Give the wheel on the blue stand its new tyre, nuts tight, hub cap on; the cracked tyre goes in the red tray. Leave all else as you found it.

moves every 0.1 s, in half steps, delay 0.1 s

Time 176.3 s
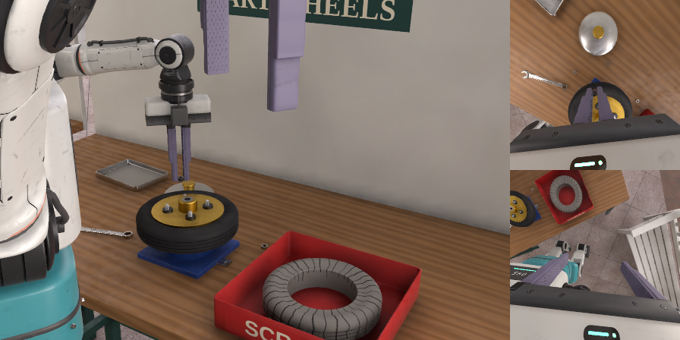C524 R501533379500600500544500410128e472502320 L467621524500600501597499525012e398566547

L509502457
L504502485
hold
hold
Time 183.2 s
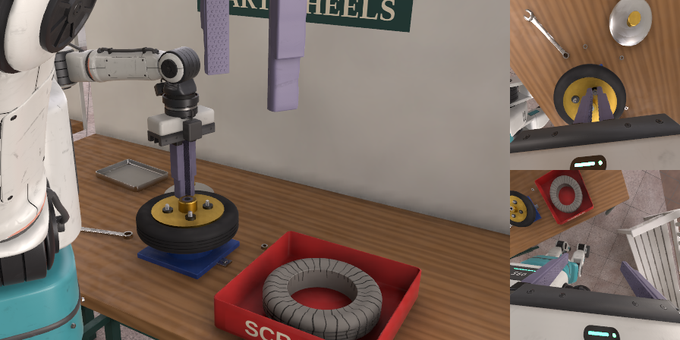C524 R501533379500600500544500410128e472502320 L469626516500600500574500567012e400567547

L500500500500548500500
L500500500500592500500
L500500500500610500500e500494500
L500500500500614500500
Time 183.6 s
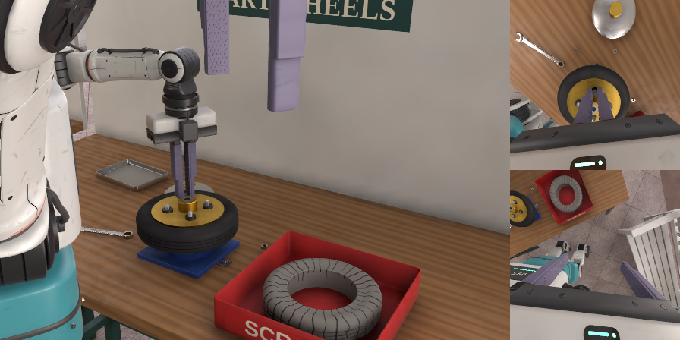C524 R501533379500600500544500410128e472502320 L469626516500600500596500526012e400567547

L500500500500614500500
L500500500500614500500
L500500500500614500500
L500500500500614500500e502494500
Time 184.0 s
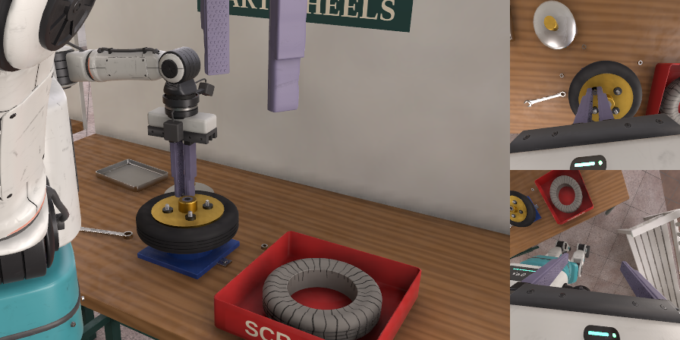C524 R501533379500600500544500410128e472502320 L469626516500600500582500443012e400567547

L500500500500614500500
L500500500500612500500
L498500500500612500500
L498500500500614500500
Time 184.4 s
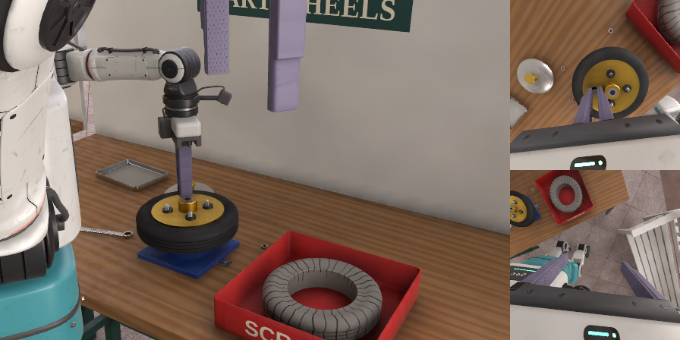C524 R501533379500600500544500410128e472502320 L469626516500600500510500400012e400567547

L498500500500614500500e500494500
L498500500500614500500
L498500500500614500500
L500500500500614500500
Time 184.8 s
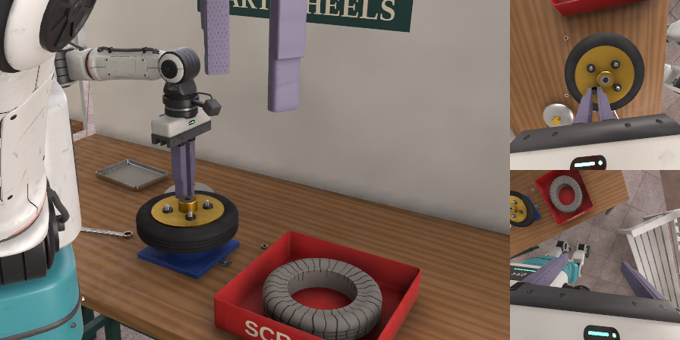C524 R501533379500600500544500410128e472502320 L469626516500600500430500429012e400566547

L500500500500614500500
L500500500500614500500e502494500
L500500502500614500500
L500500502500614500500
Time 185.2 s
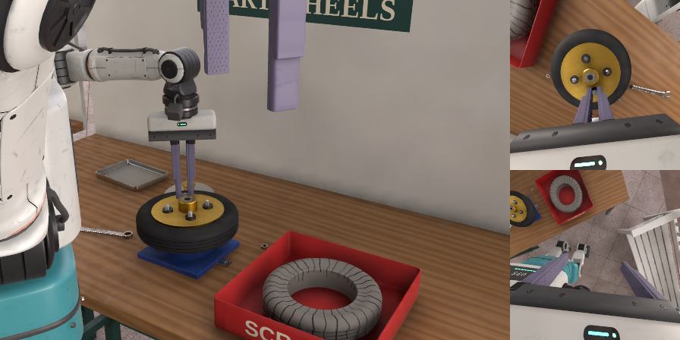C524 R501533379500600500544500410128e472502320 L469626516500600500400500508012e400566547

L500500502500612500500
L500500500500612500500
L500500500500614500500
L500500500500606500500e500496500
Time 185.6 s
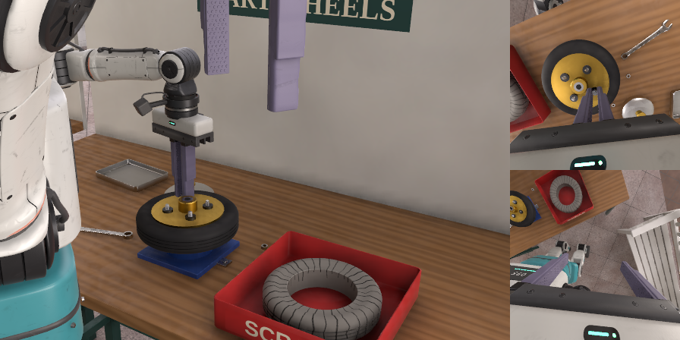C524 R501533379500600500544500410128e472502320 L469626516500600500442500581012e401567547

L500500500500566500500
hold
L500500500500504500500
hold
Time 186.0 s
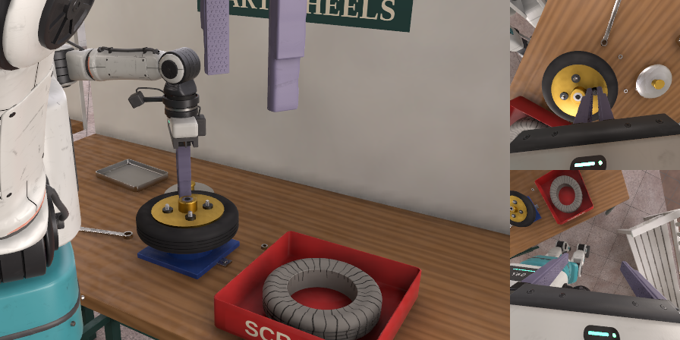C524 R501533379500600500544500410128e472502319 L469626516500600500479500598012e400566547

hold
L500500500500500500510
L500500500500500500506
hold
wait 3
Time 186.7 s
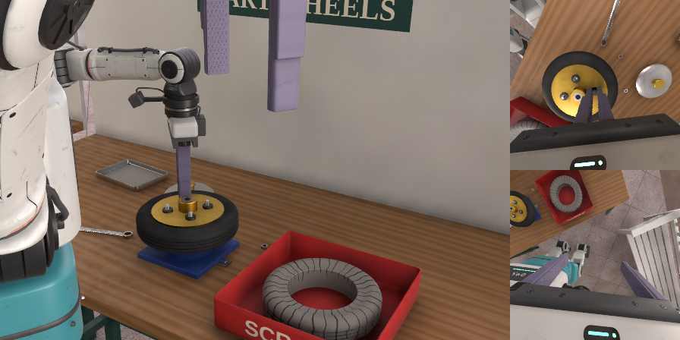C524 R501533379500600500544500410128e472502319 L469626516500600500479500598018e400566547

L500498500500492500500
L500482500500456500500
L498470502500418500500
L498478502500396500500
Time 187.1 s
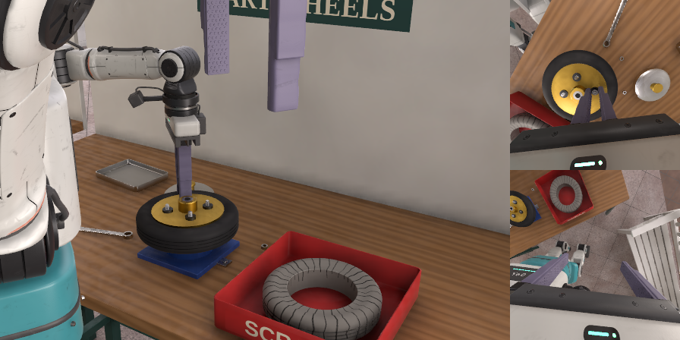C524 R501533379500600500544500410128e472502319 L468624516500600500457500590018e400565547

L500492500500388500500e502494500
L500500500500384500500e502490500
L500500500500384500500
L500500500500384500500
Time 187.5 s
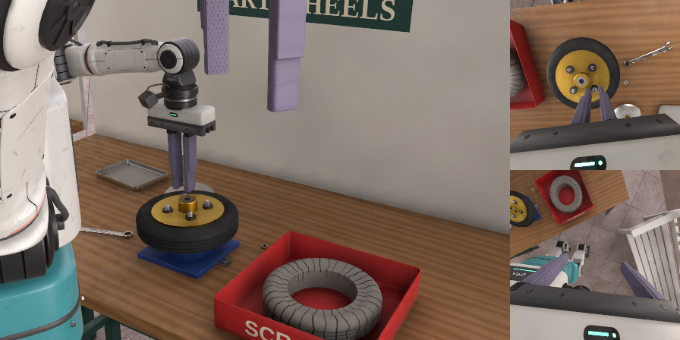C524 R501533379500600500544500410128e472502320 L468622517500600500404500526018e400564547

L500500500500384500500
L500500500500384500500
L500500500500384500500
L500500500500382500500e500498500
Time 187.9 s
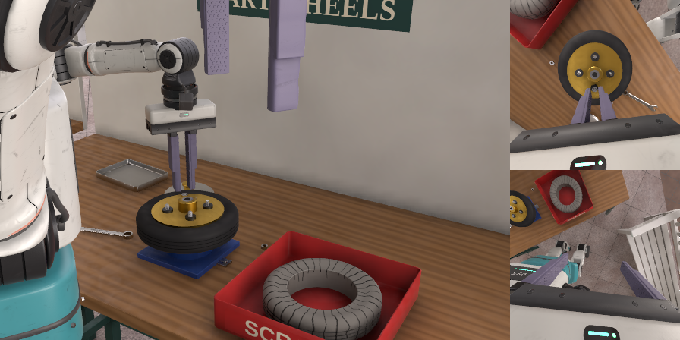C524 R501533379500600500544500410128e472502320 L468622516500600500419500442018e400565547

L500500500500382502500
L500500500500384500500
L500502498500384500500e502496500
L500500500500384500500
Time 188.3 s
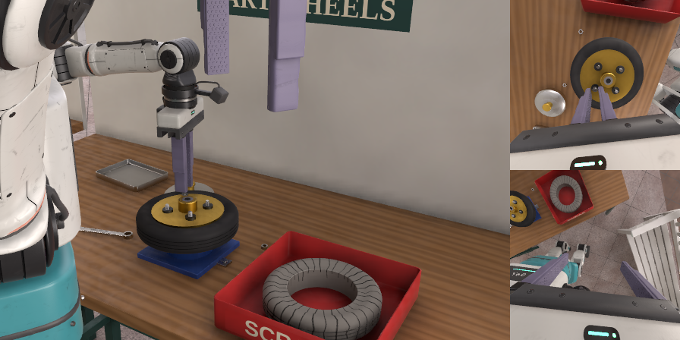C524 R501533379500600500544500410128e472502320 L468622516500600500495500400018e400565547

L502500500500384500500
L502500500500384500500
L500500500500384500500
L500500500500384500500e494494503
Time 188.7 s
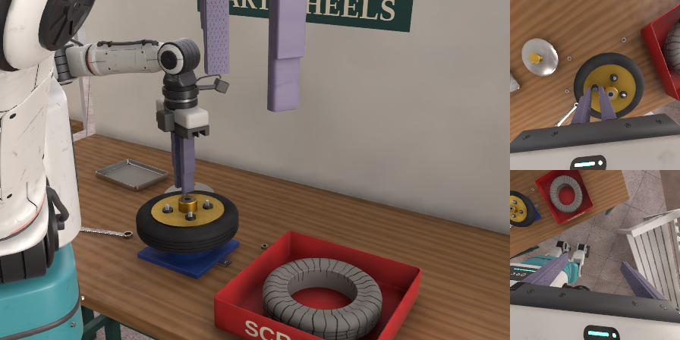C524 R501533379500600500544500410128e472502320 L469622516500600500575501433018e401565547

L500500500500382498500
L500500500500382498500
L500504500500386500500
L500516500500392500500
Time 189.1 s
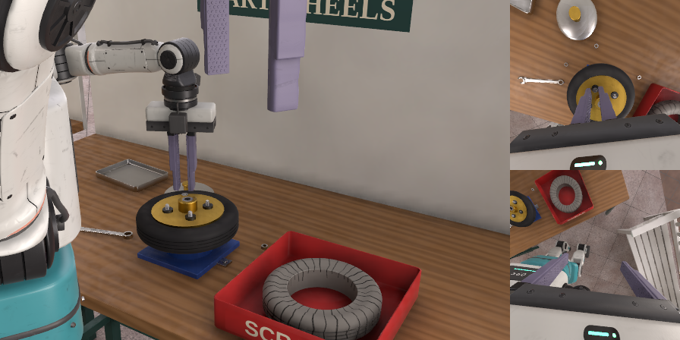C524 R501533379500600500544500410128e472502320 L469622516500600500599500517018e401565547

L500528500500404500482
L500522500500442500500e498502500
L500508500500480500500
hold
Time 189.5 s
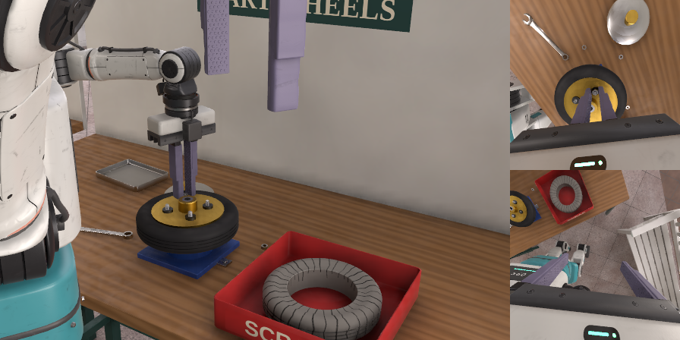C524 R501533379500600500544500410128e472502320 L469626516500600500574500567017e401566547

hold
hold
L500500500500508500500
L500500500500548500500
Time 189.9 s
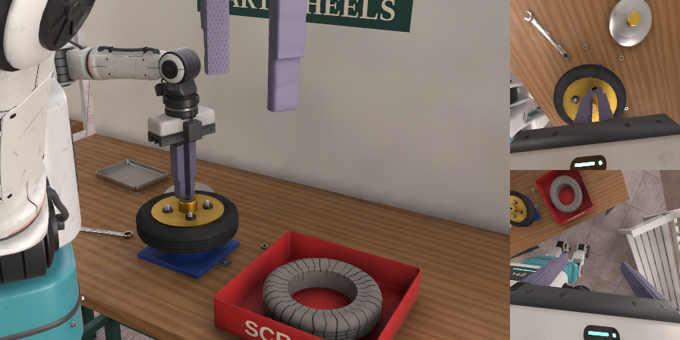C524 R501533379500600500544500410128e472502320 L469626516500600501576500566012e401566547

L500500500498592500500
L500500500498610500500
L500500500500612500500
L500500500500614500500e502492500
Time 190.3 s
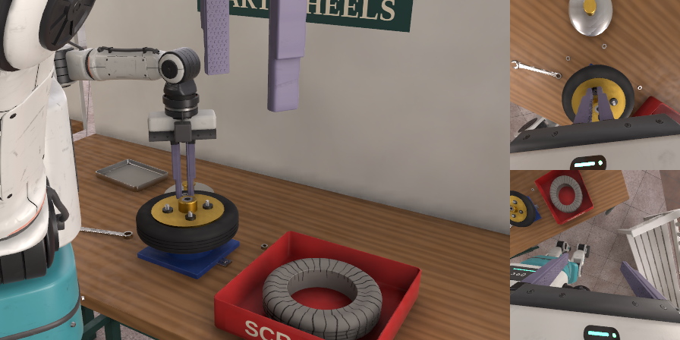C524 R501533379500600500544500410128e472502320 L469626516500600500600500494012e400566547

L500500500500614500500
L498500500500614500500
L498500500500614500500
L498500500500614500500
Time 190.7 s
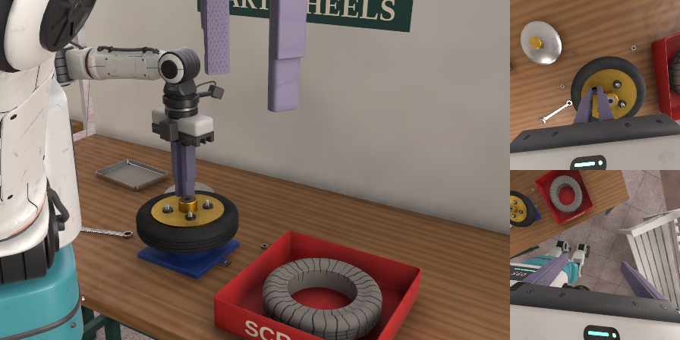C524 R501533379500600500544500410128e472502320 L469626516500600500560500420012e400566547

L498500500500614500500
L498500500500614502500e504496500
L498500500500614502500
L498500500500614500500
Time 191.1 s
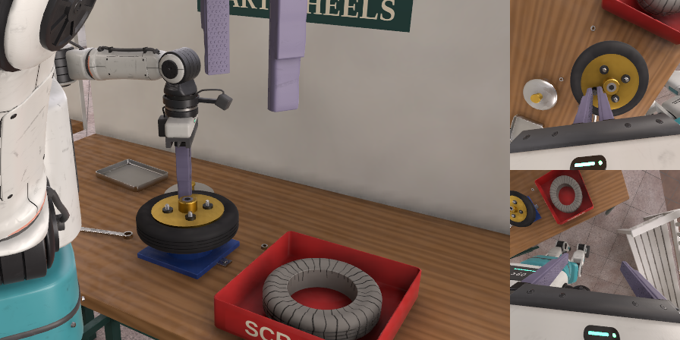C524 R501533379500600500544500410128e472502320 L469626516500600500476500403012e400566547

L498500500500614500500
L498500500502612500500e502492500
L498500502502612500500
L498500502500614500500
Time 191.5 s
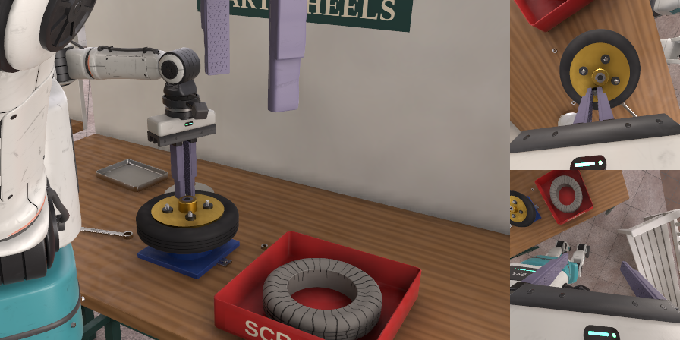C524 R501533379500600500544500410128e472502320 L469626516500600500411500455012e400565547

L498500502500614500500
L498500502500614500500
L498500502500614500500
L500500502500614500500e500498500
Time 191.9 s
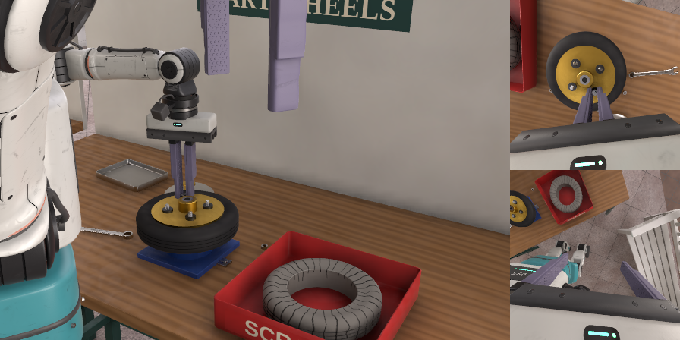C524 R501533379500600500544500410128e472502320 L469626516500600500408500540012e400566547

L500500502500614500500
L500500502502612500500
L500500502502604500510
L500500502500566500506
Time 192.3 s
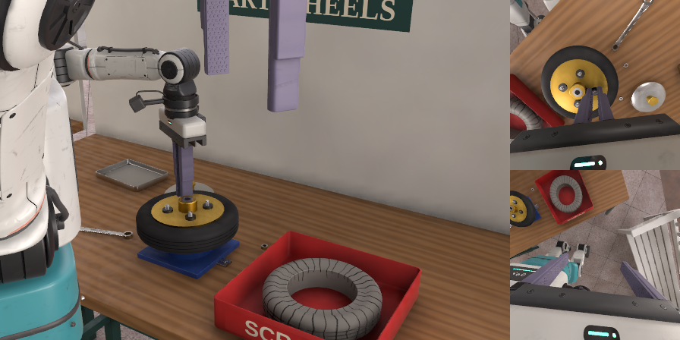C524 R501533379500600500544500410128e472502320 L469627516500600500469500595012e400566547

L500500500500524500500
hold
L500496500500492500500e502492500
L500482500500456500500e502488500
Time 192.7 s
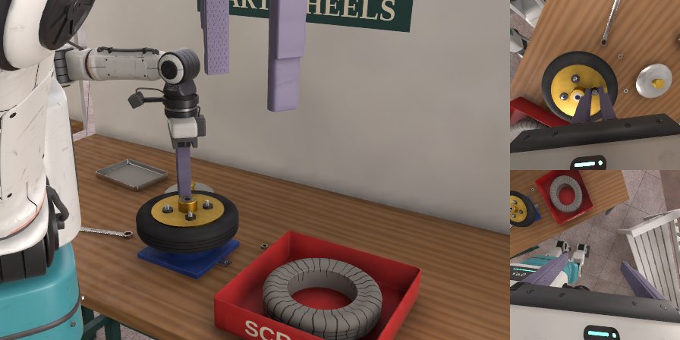C524 R501533379500600500544500410128e472502320 L469626516500600500477500597018e400565547

L498470502500418500500e502488500
L498478500500396500500e502492500
L498492500500386500500e500496500
L500500500500384500500e500498500
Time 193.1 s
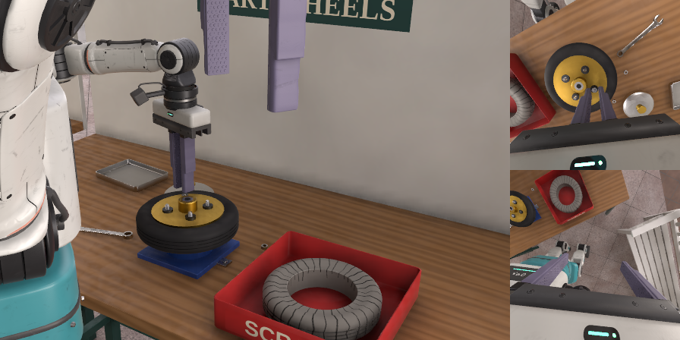C524 R501533379500600500544500410128e472502320 L468622516500600500417500556018e400564547

L500500500500384500500
L500500500500384500500
L500500500500384500500
L500500500500384500500
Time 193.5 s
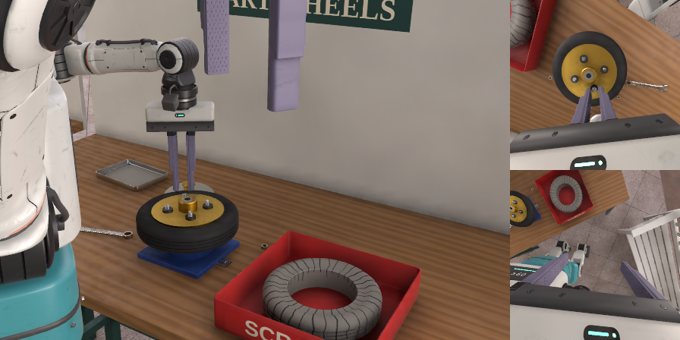C524 R501533379500600500544500410128e472502320 L468622516500600500404500471018e400564547

L500500500500384500500e502494500
L502500500500384500500
L502500500500382500500
L500500500500382500500
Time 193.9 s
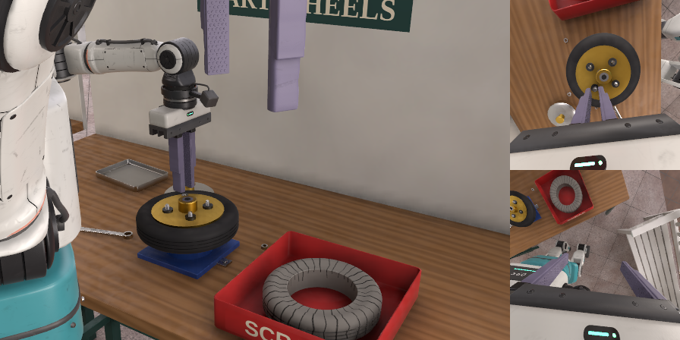C524 R501533379500600500544500410128e472502320 L468622516500600500462500407018e400564547

L500500500500384500500e502496500
L500500500500384500500
L500500500500384500500
L500500500498384500500
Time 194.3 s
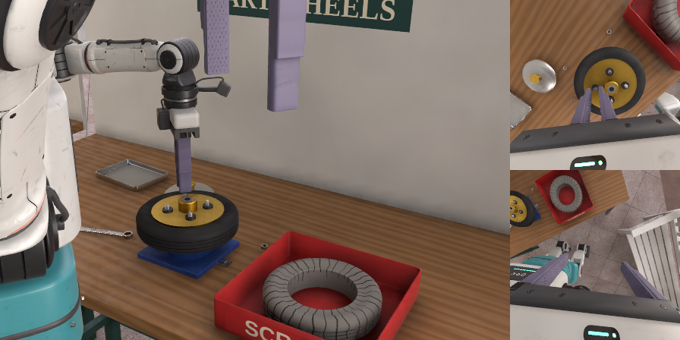C524 R501533379500600500544500410128e472502320 L468622516500600501549501413018e400563547

L500500500498384500500e500496500
L500500500500384500500
L500500500500384500500
L500502498500384500500
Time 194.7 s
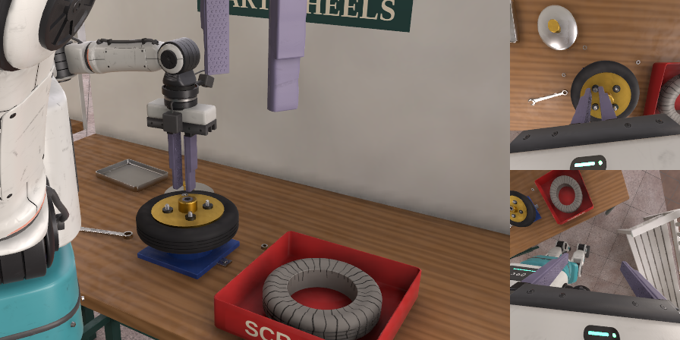C524 R501533379500600500544500410128e472502320 L468622516500600500599500483018e400563547

L500504500500384500500
L500516500500390500500e498500500
L500530500500404500482e496504500
L500522500500442500500e498506500
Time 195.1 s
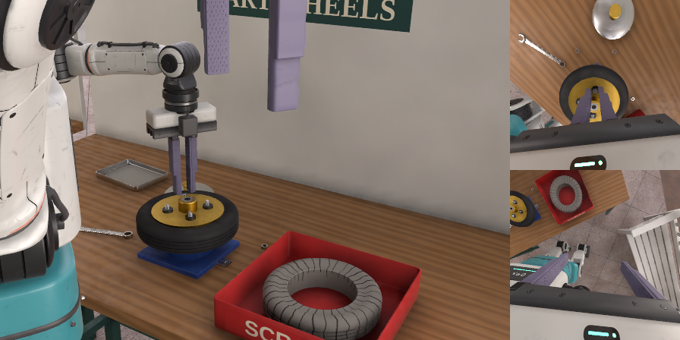C524 R501533379500600500544500410128e472502320 L469625516500600500580500560018e400564547

L500508500500480500500e500500500
hold
hold
hold
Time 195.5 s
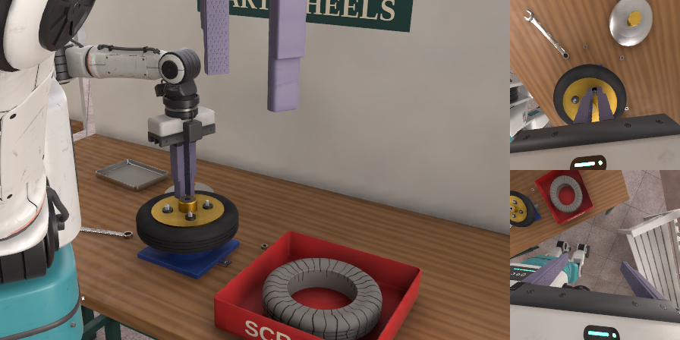C524 R501533379500600500544500410128e472502320 L469627516500600500574500567012e400564547

hold
hold
L500500500500548500500
L500498500500596500500
L500498500500612500500
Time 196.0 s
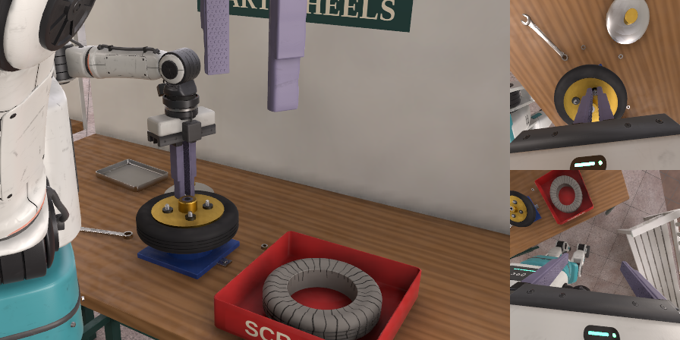C524 R501533379500600500544500410128e472502320 L469627516500600500589500546012e400565547

L500498500500614500500
L500498500500614500500e502494500
L498498500500614500500
L498498500500614500500
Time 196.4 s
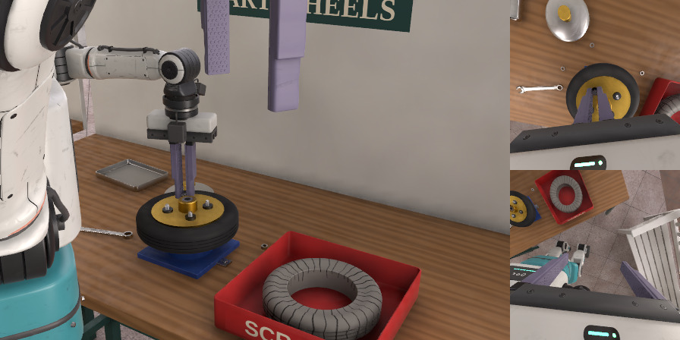C524 R501533379500600500544500410128e472502320 L469627516500600500593500462012e400564547

L498498500500614500500
L498498500500614502500
L498498500500614502500e504496500
L498498500500614500500
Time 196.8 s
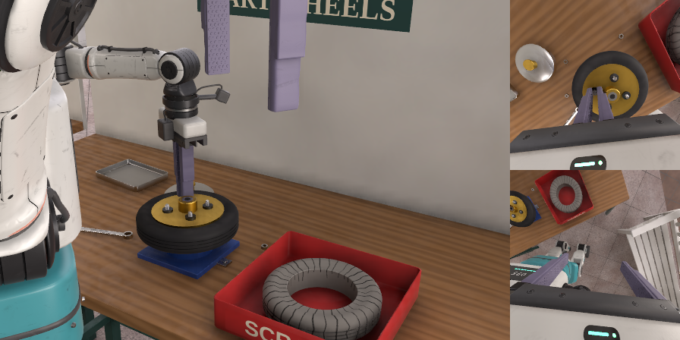C524 R501533379500600500544500410128e472502320 L469627516500600500530500405012e400565547

L496500500500612500500
L496500500502612500500
L496500502502614500500e500494500
L498500502502614502500
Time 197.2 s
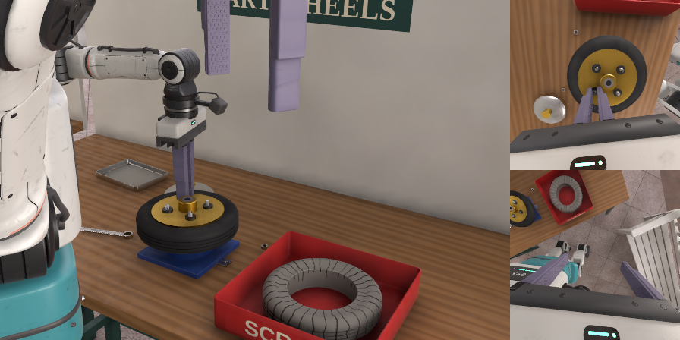C524 R502533379500600500544500410128e472502320 L469627516501600500447500415012e400564547

L498500502502614502500
L498500502500614500500
L498500502500614500500
L498500502500612500500
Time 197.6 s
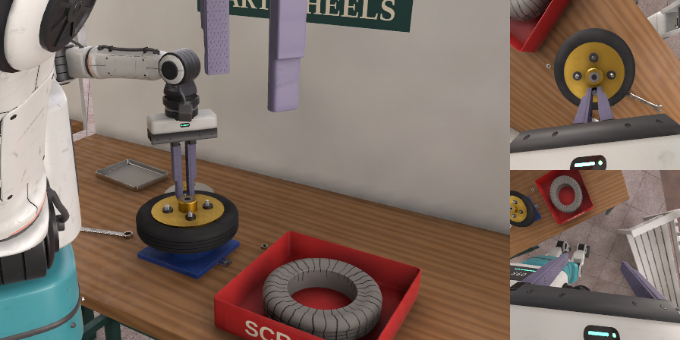C524 R501533379500600500544500410128e472502320 L469627516500600500401500487012e400565547

L498500502502612500500e500496500
L498500502502614500500
L500500502500614500500
L500500502500614500500
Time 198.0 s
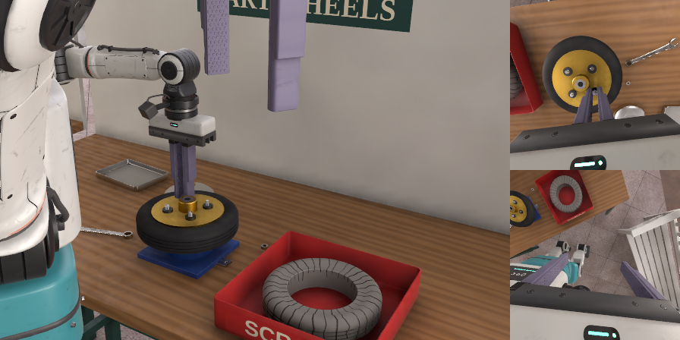C524 R501533379500600500544500410128e472502320 L469627516500600500426500567012e400565547

L500500502500606500510e500496500
L500500502500566500506
hold
hold
